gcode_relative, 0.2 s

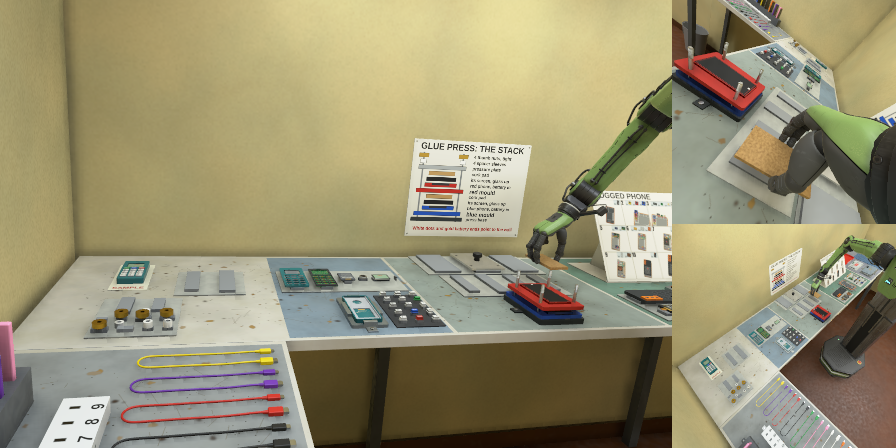R 198 -533 84, 0 1 -100, 96 28 0, 54, tips 14 12 124, 24 81 125, 7 81 125, -10 42 57. Base. Camera 775 914 478, 3 -97 -23, -100 -5 7

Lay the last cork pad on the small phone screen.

G91 G1 X-0.7 Y0.1 Z17.0 A0.0 B0.0 C0.0 S39.7
